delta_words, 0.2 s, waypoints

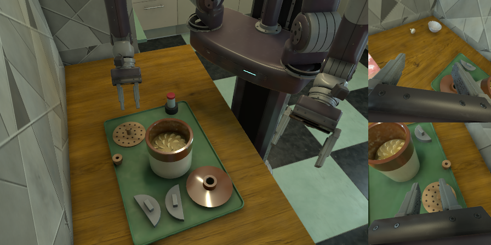R -179 631 660, 12 69 -71, -97 -6 -22, 38. L 257 505 379, -49 50 -72, -85 -7 52, 94. Base. Camera 779, 0 73 68, 100 0 0

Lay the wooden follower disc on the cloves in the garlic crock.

R left 19 down 62 away 12 tipnear 2 cw 15 tipright 3 L right 1 down 1 tipaway 0 B500500500
